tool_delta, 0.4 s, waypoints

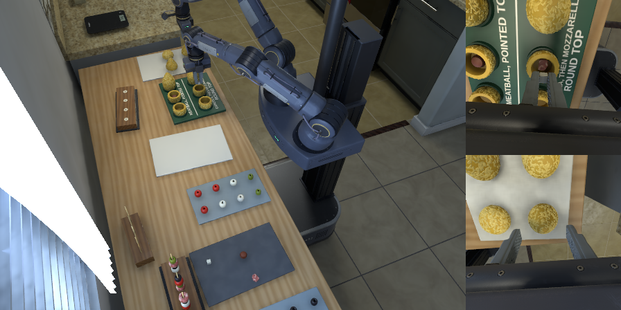R -240 1102 1629, 0 100 0, -36 0 93, 66. L -157 1096 1311, 0 100 0, 94 0 35, 12. Base. Camera 1191, 0 78 63, 100 0 0

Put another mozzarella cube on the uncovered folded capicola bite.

R500500527 L501500515500500500499 B500500500
